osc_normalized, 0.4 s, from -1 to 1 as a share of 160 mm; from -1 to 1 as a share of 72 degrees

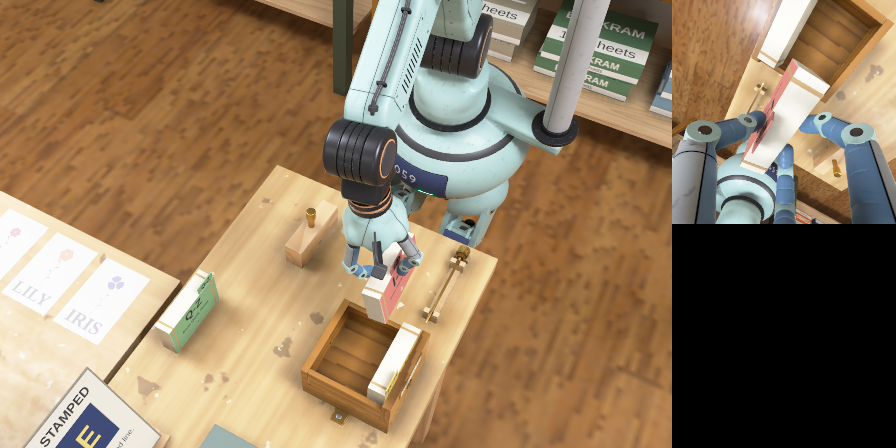R 435 152 212, -9 14 -99, 14 -98 -15, 35, tips 0 -29 146, 20 13 145, -20 13 145. Base. Camera 961 444 1143, -47 -34 -81, -58 81 0

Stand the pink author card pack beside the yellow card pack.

[0.480, 0.055, -0.054, 0.066, 0.038, -0.019, 0.72, 0.000, 0.000, 0.000, 0.000, 0.000, 0.000, 0.000, 0.000, 0.000, 0.000, 0.000, 0.000]
